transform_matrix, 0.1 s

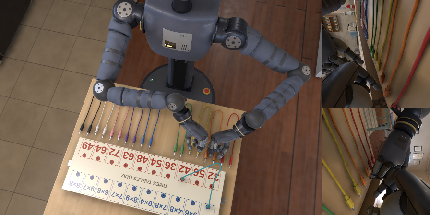R 523 167 57, 67 4 -74, 0 100 6, 9, tips 15 30 125, 15 64 125, 7 44 74, -10 40 66, -21 40 60. L 524 255 28, 78 -4 -63, 1 100 -5, 8, tips 15 -30 125, 15 -64 125, 7 -43 74, -10 -40 66, -22 -39 59. Base. Camera 854 120 1291, -36 -10 -93, -23 97 -1
right matrix: -0.743 0.001 0.669 0.523 0.038 0.998 0.041 0.167 -0.668 0.056 -0.742 0.057; gripper: 0.009; thumb: 0.015 0.030 0.125; index: 0.015 0.064 0.125; middle: 0.007 0.044 0.074; ring: -0.010 0.040 0.066; little: -0.021 0.040 0.060
left matrix: -0.627 0.006 0.779 0.524 -0.037 0.999 -0.038 0.255 -0.778 -0.053 -0.626 0.028; gripper: 0.008; thumb: 0.015 -0.030 0.125; index: 0.015 -0.064 0.125; middle: 0.007 -0.043 0.074; ring: -0.010 -0.040 0.066; little: -0.022 -0.039 0.059
base: 0.000 0.000 0.000

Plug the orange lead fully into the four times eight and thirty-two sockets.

right matrix: -0.743 0.001 0.669 0.523 0.038 0.998 0.040 0.167 -0.668 0.056 -0.742 0.057; gripper: 0.008; ring: -0.010 0.040 0.065
left matrix: -0.578 0.009 0.816 0.524 -0.037 0.999 -0.037 0.254 -0.815 -0.051 -0.577 0.014; middle: 0.007 -0.043 0.073; little: -0.021 -0.039 0.059
